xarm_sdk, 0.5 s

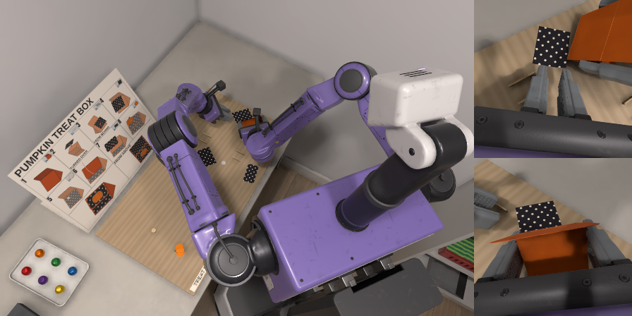R 540 -46 52, 77 -26 -58, -17 -96 21, 77. L 599 27 58, 0 -67 -74, -100 0 0, 18. Base. Camera -41 332 1074, 40 -24 -88, -37 -92 8
right.set_servo_cartesian([540.2, -46.1, 52.5, 160.2, -51.9, 5.9])
right.set_gripper_position(695)
left.set_servo_cartesian([598.9, 27.4, 58.0, 179.9, -42.0, -90.1])
left.set_gripper_position(163)
base.move(0.0, 0.0, 0.0)

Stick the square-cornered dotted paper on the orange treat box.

right.set_servo_cartesian([545.6, -48.8, 53.8, 162.7, -54.2, 3.6])
right.set_gripper_position(641)
left.set_servo_cartesian([599.6, 27.2, 57.4, 179.9, -42.0, -90.0])
